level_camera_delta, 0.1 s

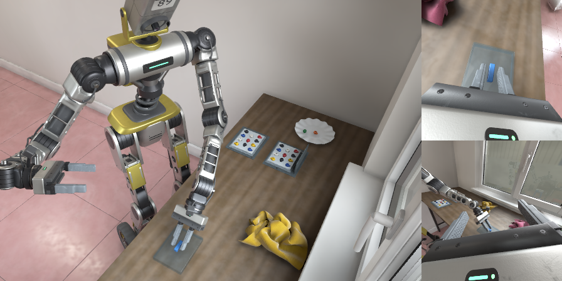R -310 726 639, 99 7 7, 9 -36 -93, 110. L -64 1047 637, -36 67 -65, -88 0 48, 26. Base. Camera 1821, 3 67 74, 100 -4 0

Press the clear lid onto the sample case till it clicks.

R500500500 L500500500500500500500 B500500500
